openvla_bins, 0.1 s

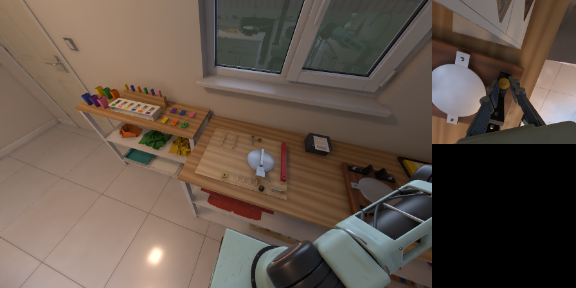R 825 323 601, 0 66 75, 19 74 -65, 27. Base. Camera 730, 0 -66 -75

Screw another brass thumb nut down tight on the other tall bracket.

128 128 128 128 128 128 78 128 128 128
